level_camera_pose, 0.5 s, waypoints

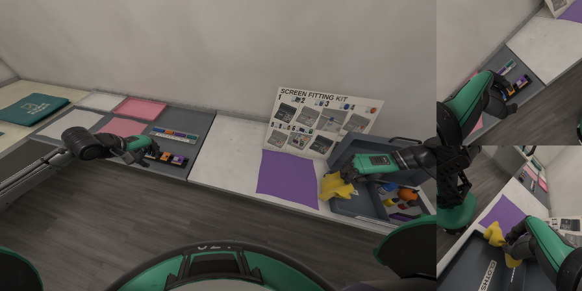R 478 490 243, 0 100 0, -96 0 27, 1, tips 14 35 125, 21 51 126, 4 51 126, -13 47 122, -28 49 109. L -244 439 301, 1 100 0, -38 0 -93, 30, tips 15 -25 124, 21 -70 125, 4 -69 126, -13 -70 122, -28 -72 109. Base. Camera 604, 0 77 64, 100 0 0
R619622311500600500404500527001t500500500i500500500m500500500r500500500l500500500 L439610325501600500462500407030t500500500i500500500m500500500r500500500l500500500 B500500500

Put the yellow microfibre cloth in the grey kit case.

R636636306501600500404501526000t502517494i499492497m500496498 L439610325500600500462500407030
